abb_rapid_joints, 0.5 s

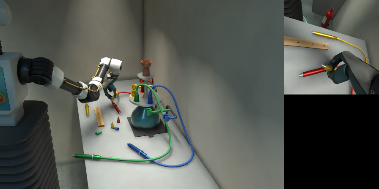R joints 42 28 68 38 -104 -80, 518 -439 86, -6 -36 -93, 29 89 -37, 11, tips 15 35 123, 23 63 126, 5 60 124, -10 42 56, -21 40 52. Torso joints 330. Base. Camera -1137 -636 922, 90 0 -44, 1 -100 1
MoveAbsJ [41.6,27.9,68.2,38.1,-103.7,-79.9], vmax, fine, tool0;
g_MoveTo 11.1;
Set_thumb [15.0,35.2,122.9];
Set_index [22.9,62.9,125.6];
Set_middle [5.2,59.8,124.1];
Set_ring [-9.8,41.7,56.4];
Set_little [-21.4,40.4,51.9];
Set_torso [330.2];
Set_base [0.0,0.0,0.0];

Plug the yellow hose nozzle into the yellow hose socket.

MoveAbsJ [40.2,25.5,81.0,8.5,-107.0,-72.9], vmax, fine, tool0;
g_MoveTo 0.0;
Set_thumb [18.2,59.1,112.8];
Set_index [21.5,48.3,120.2];
Set_middle [5.2,49.2,119.3];
Set_ring [-9.8,41.9,55.9];
Set_little [-21.2,40.8,51.5];
Set_base [0.1,0.0,0.0];
